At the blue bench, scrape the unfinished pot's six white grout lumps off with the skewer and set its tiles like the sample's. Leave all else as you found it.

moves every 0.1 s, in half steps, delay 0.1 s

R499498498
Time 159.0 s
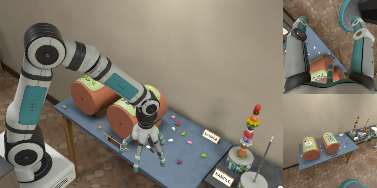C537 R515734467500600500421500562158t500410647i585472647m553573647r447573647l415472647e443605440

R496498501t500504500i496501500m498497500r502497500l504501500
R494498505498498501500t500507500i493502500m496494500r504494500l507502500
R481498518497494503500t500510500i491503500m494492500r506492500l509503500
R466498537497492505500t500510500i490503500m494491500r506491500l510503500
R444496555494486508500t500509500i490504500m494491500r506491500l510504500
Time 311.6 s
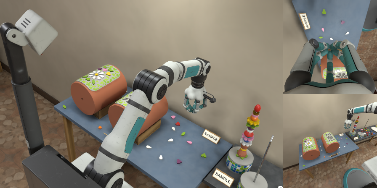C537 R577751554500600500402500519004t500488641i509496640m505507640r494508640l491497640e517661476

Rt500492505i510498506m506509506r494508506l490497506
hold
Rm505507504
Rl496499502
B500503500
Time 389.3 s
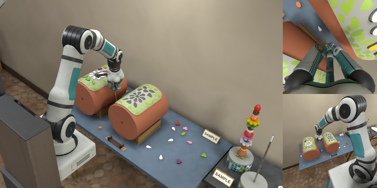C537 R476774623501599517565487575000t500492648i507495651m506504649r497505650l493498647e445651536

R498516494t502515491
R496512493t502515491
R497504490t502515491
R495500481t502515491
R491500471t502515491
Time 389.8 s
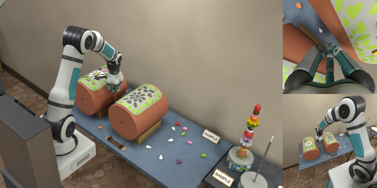C537 R476776622501599517565487575000t500492648i507495651m506504649r497505650l494498646e446651537

R488500463t502515491
R486498462t502515491
R485498460t502515491
R486498462t502515491
R489498468t502515491
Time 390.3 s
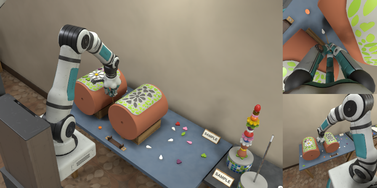C537 R472777613501598517565486575000t500491648i507495651m506503649r497505650l494497646e443648531

R494498477t502515491
Rt502515491
R502496499t502515491
R502496506t502515491
R504496507t502515491
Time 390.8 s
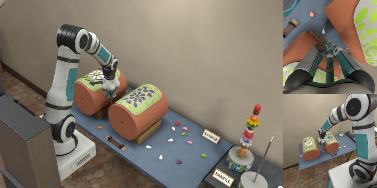C537 R471776609501599517565487575000t500492648i507495651m506503649r497505650l494497646e442646528

R504496507t502515491
Rt502515491
Rt502515491m487480484
Rt502515491
Rt502515491
Rt502515491
Rt502515491
Rt502515491
Rt502515491
R500494497t502515491
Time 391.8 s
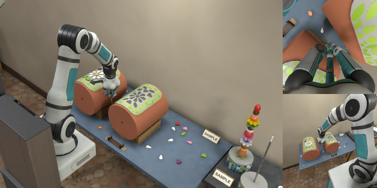C537 R472776611501599517565487575000t500492648i507495651m506503649r497505650l494497646e443647529

R500488497t502515491
R500486497t502515491
R504490499t502515491r508479488
R506494501t502515491
R506498501t502515491
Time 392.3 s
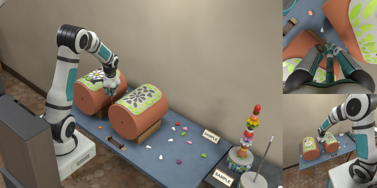C537 R472774611501599517565487575000t500491648i507495651m506503649r498504650l494497646e442646528

R504502502t502515491
R503508500t502515491r507480489
R500510497t502515491
R499508496t502515491
R498504494t502515491
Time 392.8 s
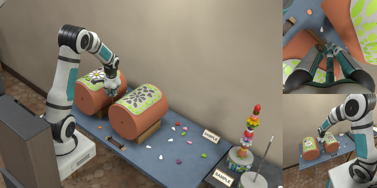C537 R473776611501599517565487575000t500491648i508495651m506503649r498504649l494497646e443647530

R496502493t502515491i484510490
R490500485t502515491
R481500477t502515491
R474498469t502515491
R473498468t502516491m486481485
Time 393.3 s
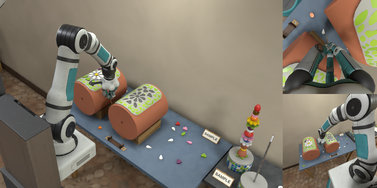C537 R470777608501599517565486575000t500491648i508495651m506503649r498504649l494497646e442646528

R476498468t502516491
R476498468t502516490r506480489
R480498473t502516490
R485498482t502516490i484509490
R494498492498500501500t502515490
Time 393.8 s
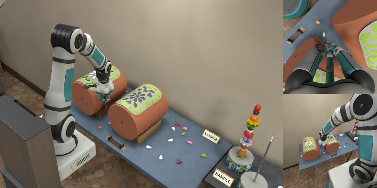C537 R463777601501598517565486575000t500491648i508495651m506503649r498504650l494497646e439643522

R502498499t502515490i483509490
R507496502t502515491
R509496505t502515491
R507496505t502515491i484509490
Rt502516491i483509490
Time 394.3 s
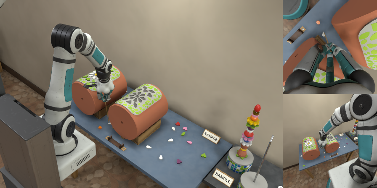C537 R464776602500599516565487575000t500491648i508495651m506503649r498504649l494497646e439643523

Rt502516491i484509490
Rt502516491
Rt502516490
Rt502516490i483509490
Rt502516490i484509490
Rt502515491i483509490l514506490
Rt502515490i484509490
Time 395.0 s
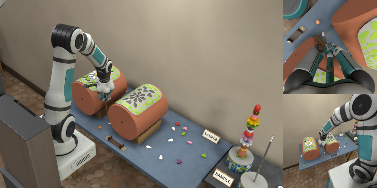C537 R464776602500599516565487575000t500491648i508495651m506503649r498504650l494498646e439643523

R500494497t502515490m486481484
R500488497t502515490
R503486500t502515491
R507490502t502515491r506481489
R512496505t502515491i483509490
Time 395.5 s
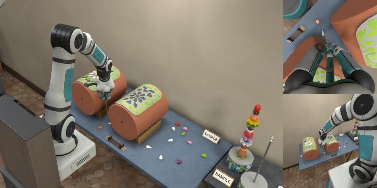C537 R465774602500599517565487575000t500491647i508495651m506503649r498504649l494498646e439643522

R518498509t503516491
R519498510t503516491m486481485r505482490
R515498508t503516491i483508490
R508502504502500499500t503516490
R506508501t503516490
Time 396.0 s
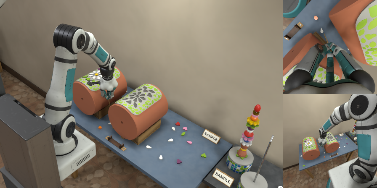C537 R469774605500599516565487575000t500491648i508495651m507503649r499504649l494497646e440644524

R502510499t503516490i483509490r504482491
R500508497t503516490l514506490
R498504494t503516491
R495502488t503516491
R489498478t503516490i482509489
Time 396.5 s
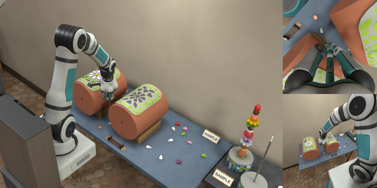C537 R469777605501599517565487575000t500491648i508495651m507503649r499504649l494497646e441645526

R482498466t503516490i483509490
R477498460t503516490
R474498457t503516490
R478498461t503516490i483509489r503481490
R485498473t503516490
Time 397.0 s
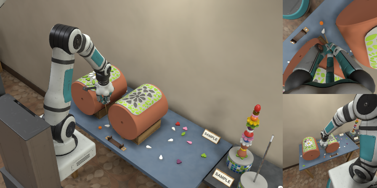C537 R463777596501599517565486575000t500491648i508495651m507503649r499504649l494498646e438642520

R494498487t503516490i483509490m485482485
R502498499t503516490r503481491
R504498505t503516490i483508490
R506496508t503516490
R505494506t503516490l515505490
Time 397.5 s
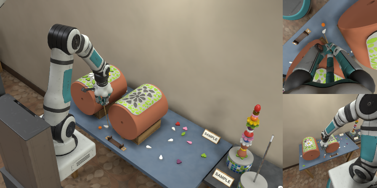C537 R462777594501599517565487575000t500491648i508495651m506503649r498504650l494498646e437641518

Rt503516491
Rt503516491
Rt503516491
Rt503516490
Rt503516490
Rt503516490
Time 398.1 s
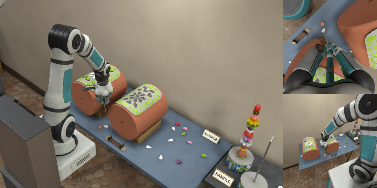C537 R463776595501599517565487575000t500491648i507495651m506503649r498504650l494498646e437641518

Rt503516490m486481485r503480490
Rt503516490
R500496497t503516491
R500488497t503516491
R499486498t503516490
R496490501t503516490
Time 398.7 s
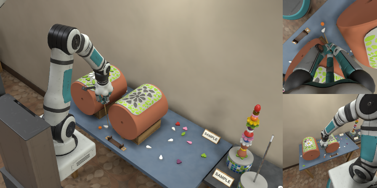C537 R463775595501599517565487575000t500491648i507495651m506503649r498504650l494498646e437641518

R494496505t503516490
R491498508t503516490
R491498508t503516490l515506490
R492498506t503516490
R495502504t503516490l515505490
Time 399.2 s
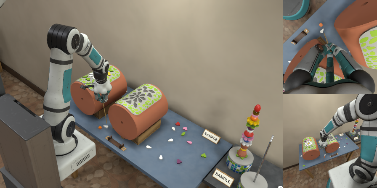C537 R461774597501599517565487575000t500491648i507495651m506503649r498505650l493498646e437641518

R497508500t503516490
R500510497t503516491
R500508497t503516490
R501504494t503516490
R499500490t503516490l515506490
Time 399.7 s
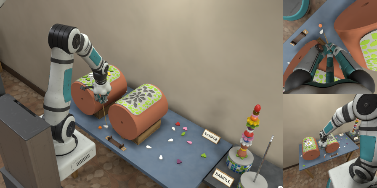C537 R460777598501599517565487575000t500491648i507495651m506503649r498505650l493498646e437642520

R498500478t502516490
R493500464t502516490
R491500455t502516490
R491500452t502516490
R494498461t502516490
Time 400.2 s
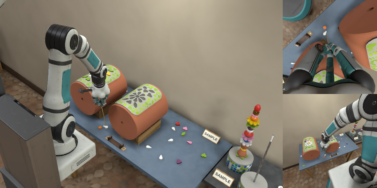C537 R459777590501599517565486575000t500491648i507495651m506503649r498505650l493498646e436640515

R497498474t502516490
R498498488t502516490
R500498497t502516490
R501498504t502516490
R502496509t502516490l515505490
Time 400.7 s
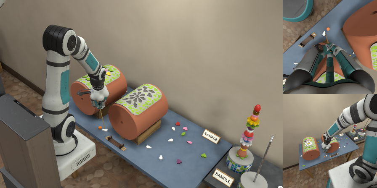C537 R458777586501599517565486575000t500491648i507495651m506503649r498505650l493498646e434639511

R504496507t502516490
Rt502516490l515506490
Rt502516490
Rt502516490
Rt502516490
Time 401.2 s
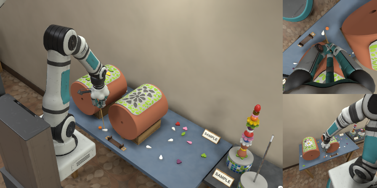C537 R459776588501599517565487575000t500491648i507495651m506503649r498505650l493498646e435639512

Rt502516490
Rt502516490
Rt502516490
Rt502516490
R500494497t502516490
R500488497t502516490
R502486499t502516490l516505490
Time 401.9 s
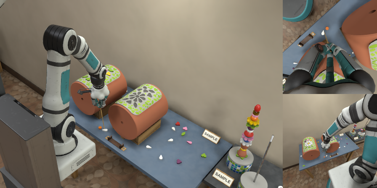C537 R459776588501599517565487575000t500491648i507495651m506503649r498505650l493498647e435639512

R507490499t502516490
R514496501t502516490
R518498503t502516490l515506490
R518500503t502516490
R515498503t502516490l516505490
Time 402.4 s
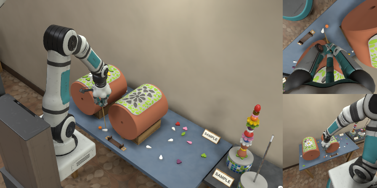C537 R461774589501599517565487575000t500491648i507495651m506503649r497505650l493498647e435639512

R511502501t502516490
R504508499t502516490
R500512497t502516490l515506490
R500510497t502516490
R499504496t502516490r504480489
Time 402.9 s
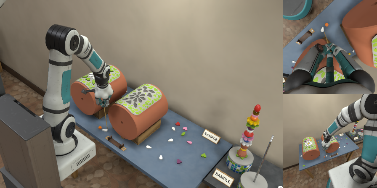C537 R463776589501599517565487575000t500491648i507495651m506503649r497504650l493497647e437640514

R495500491t502516490
R489500483t502516490
R479500475t502516490r505479489l515506489
R474500469t502516491
R475498467t502516491
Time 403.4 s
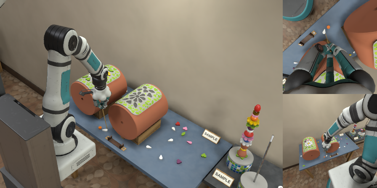C537 R460777586501599517565486575000t500492647i507495650m506504649r497505650l493498647e435639512

R478498471t502516490l515506490
R485498482t502516489
Rt502516490
R502498499t502516490
R507498502t502516490
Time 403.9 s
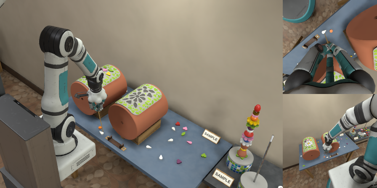C537 R456777581501599517565486575000t500491647i507495650m506503649r497504650l494497646e433638507

R509496505t502516490
R507496505t502516490
Rt502516490
Rt502516490r506480489
Rt502516490
Rt502516490
Rt502516490
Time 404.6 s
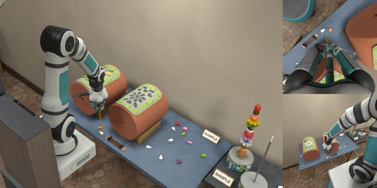C537 R457776582501599517565487575000t500491647i507495650m506503649r497504650l493497646e433638508

Rt502516490
Rt502516490
Rt502516490
R502494499t502516490
R502488499t502516490
R502486496t502516490
R504490492t502516490
R507496486t502516490
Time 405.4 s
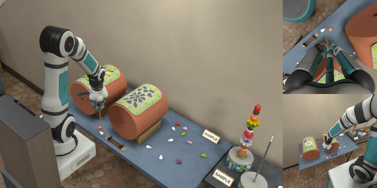C537 R457775582501599517565487575000t500491647i507495650m506503649r497504650l493497646e433638507

R509498482t502516490
R509498482t502516490r507480489
R507500484t502516490
R504504489t502516490
R502508496t502516490
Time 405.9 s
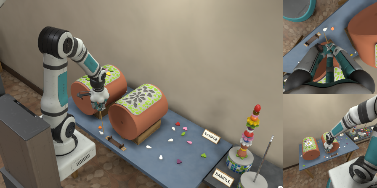C537 R459774579501599517565487575000t500491647i507495651m506503649r497504650l494497646e433637504

R502510499t502516490
R500508497t502516490
R497506497t502516490
R494502499t502516490r507481489
R487500503t502516490
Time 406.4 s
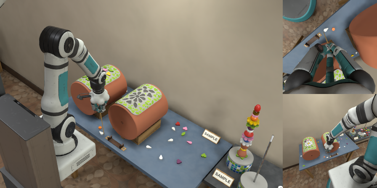C537 R459777578501599517565487575000t500491647i507495651m506503649r497504649l494497646e433638506

R477500506t502516490
R475498508t502516490
R481498505t502516490
Rt502516490
R503498497t502516490
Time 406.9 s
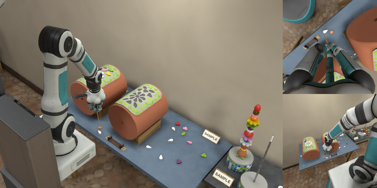C537 R454777580501599517565486575000t500491648i508495651m506503649r498504649l494497646e432638506

R509496495t502516490r506482490
R510496494t502516490
R509496495t502516490
Rt502516490
Rt502516490
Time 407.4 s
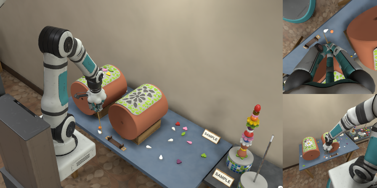C537 R456776580501599517565487575000t500491648i508495651m506503649r498504649l494497646e432638506

Rt502516490
Rt502516490
Rt502516490
Rt502516490
Rt502516490
Rt502516490
Rt502516490
Rt502517490l514505490
Rt502517490
R503500497t502517490
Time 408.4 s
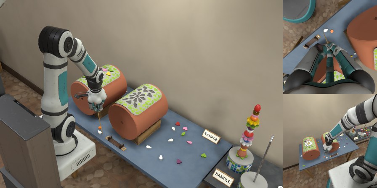C537 R456776580501599517565487575000t500491648i508495651m506503649r498504649l494497646e432638506

Rt502517490l514505491
Rt502517489
Rt502517489
R499498498t502516490i484508490m486482485r505483491l513505491
R499492498t502515491i486507491m487484487r504484492l512504492
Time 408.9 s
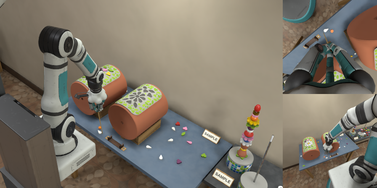C537 R456776580501599517565487575000t500491648i508495651m506503649r498504649l494497646e433638506

R502486496498502501500t502514492i486507492m488485488r503485493l511504493
R511482485496510508500t501513493i487507493m488486489r503486494l510504494
R521482475493520516500t501513493m489487490l510503494
R529490463491532526500t501512493i488507493r502487494
R534504453488542536500t501512493i488506493l510503494
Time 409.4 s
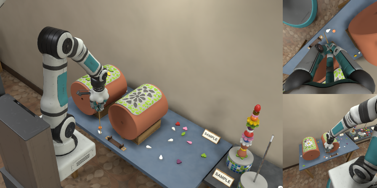C537 R459773576494599514573495568000t500491648i508495651m506504649r498504650l493498647e433637504

R539516449489548540500t501512493m490487491
R539522449492548540500t501512493
R536526449496548542500
R534528451499548543500
R535530455502548540500
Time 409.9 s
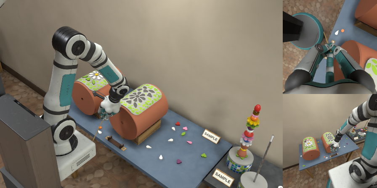C537 R467778563463591516590531531000t500491648i508495651m506504650r497504650l493497647e444640509

R537530456504548539500t501511493r503488494l509504494
R536530459508548538500t501511493
R538530461511548535500
R537532464513548534500
R537530464516548531500
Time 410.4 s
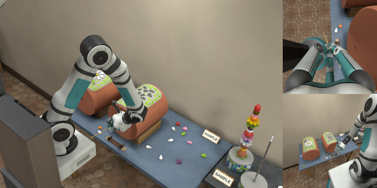C537 R477786554446572543579562495000t500491648i508495651m506504649r498504649l493497646e467648509

R536530465519548529500
R534530463519548526500
R533530465518546524500
R531528466518544521500t501512494i488505494m491488491r502489495
R524530475514536514500
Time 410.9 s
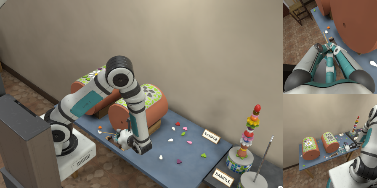C537 R487793545456549576553582478000t500491648i508495651m506504649r498504649l493497646e489662498

R514532483509524508500
R505524491t501512493
R500514497t501512493
R498504501500500500500t501512493i488505493
Rt501512493
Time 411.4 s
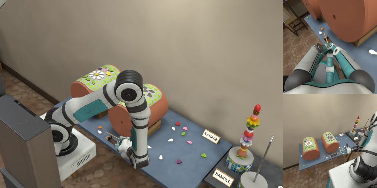C537 R490799543466542584545586476000t500491648i508495651m506503649r498504649l493497646e498672490

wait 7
R497500500
hold
hold
hold
R500508500497498500500
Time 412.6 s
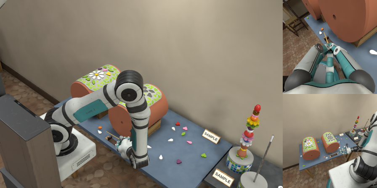C537 R490799543466542584545586476000t500491648i508495650m506503649r498504650l493497646e499672490

R500518500497496500500
R498522501497496500500
R499522498
R502520499
R504518499501498502500
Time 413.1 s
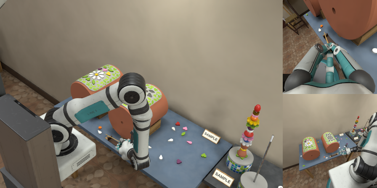C537 R490805543464543582545586475000t500491648i508495650m506503649r498504650l493497646e501676491

R506516501498496501500
R508516501497494500500
R508516504497494500500
R508514504496496498500
R504508502496498498500
